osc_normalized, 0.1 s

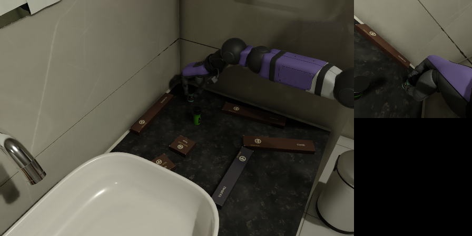R 798 -118 45, 10 -4 -99, 99 1 10, 14, tips 16 29 122, 24 59 122, 6 57 123, -8 28 64, -17 31 56. Camera 393 636 703, 39 -63 -67, -86 -51 -1

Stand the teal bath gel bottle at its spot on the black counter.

[-0.002, 0.000, -0.002, 0.005, 0.002, -0.015, 1.00, -0.005, -0.006, -0.001, 0.000, 0.000, 0.000, 0.000, 0.000, 0.000, 0.000, 0.000, 0.000, 0.000, 0.000, 0.000]
